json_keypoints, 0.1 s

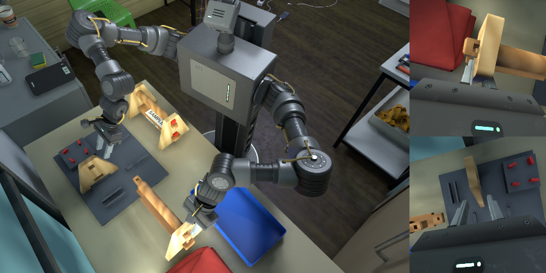R 584 -176 959, 49 -9 -87, -19 -98 0, 42. L 611 255 911, 49 -9 -87, -19 -98 -1, 18. Base. Camera 810 467 1880, -45 -34 -83, -60 80 0
{"right": {"points": [524.8, -164.5, 1063.4, 589.4, -144.9, 959.4, 577.7, -206.1, 959.2]}, "left": {"points": [551.9, 266.0, 1015.2, 607.2, 236.8, 911.0, 614.3, 273.8, 911.2]}, "base": [0.0, 0.0, 0.000]}

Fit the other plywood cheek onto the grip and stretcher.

{"right": {"points": [532.9, -166.4, 1048.2, 597.6, -146.7, 944.2, 585.9, -207.9, 944.1]}, "left": {"points": [551.0, 267.0, 1016.5, 608.2, 244.7, 912.9, 612.2, 265.6, 912.8]}}
